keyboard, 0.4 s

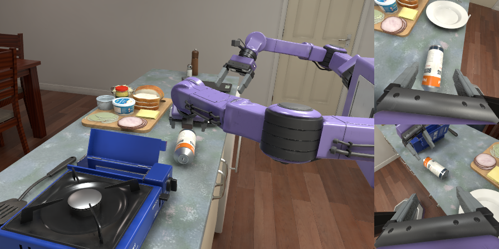R 172 313 1111, -49 72 -49, -73 -3 68, 94. L 22 391 906, 3 72 70, 100 3 -8, 86. Camera 522, 2 39 92, 100 -5 0

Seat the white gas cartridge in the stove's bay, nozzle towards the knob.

L> f42 w28 k10 q1 j4 x4
